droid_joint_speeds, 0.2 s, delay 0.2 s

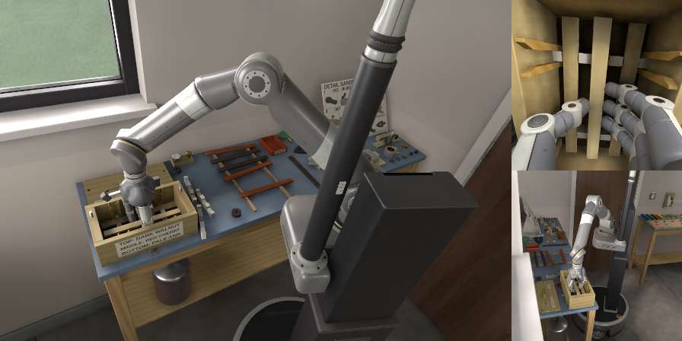R joints -65 47 13 86 -26 57 42, 228 597 54, -3 -1 -100, 91 41 -3, 17, tips 0 -22 176, 30 19 177, 0 18 179, -30 18 178. Torso joints 820. Base. Camera -500 416 866, 75 -17 -63, -13 -99 11

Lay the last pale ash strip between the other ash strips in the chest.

[0.00, -0.01, 0.00, -0.01, 0.00, 0.02, -0.01, 0.89, 0.000, -0.035, 0.010, 0.000, 0.023, 0.007, 0.000, 0.025, 0.010, 0.000, 0.020, 0.005, 0.000, 0.000, 0.000, 0.00]
